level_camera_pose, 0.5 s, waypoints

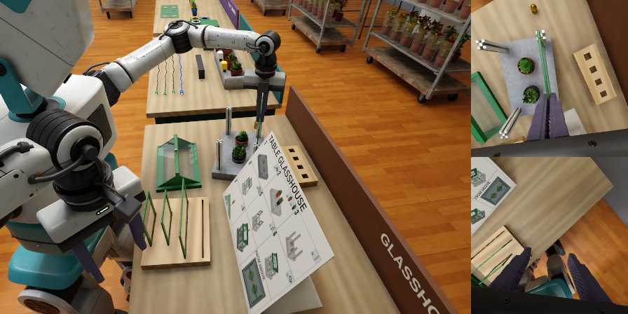R -189 466 260, 0 100 0, -67 0 -74, 72. L 105 552 849, 0 100 1, 99 0 -13, 3. Base. Camera 768, 2 66 75, 100 -3 0
R453617315500600500433500426072 L526638462500600501599500487003 B500500500

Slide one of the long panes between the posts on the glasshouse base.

L526652462500600500599500487000 B500500499
